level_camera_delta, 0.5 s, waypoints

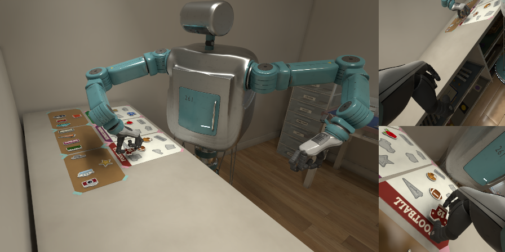R -214 511 824, 0 100 0, 78 0 62, 27, tips 16 18 107, 16 75 108, 6 45 64. L 388 403 595, 0 100 0, 94 0 33, 28, tips 16 -17 107, 16 -76 107, 6 -44 75. Base. Camera 535, 3 41 91, 100 -7 0

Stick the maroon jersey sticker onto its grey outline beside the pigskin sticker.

R522507498500500499485t500510497i501490497m500500499 L500500500500500500499t500500499i500500500 B500500500
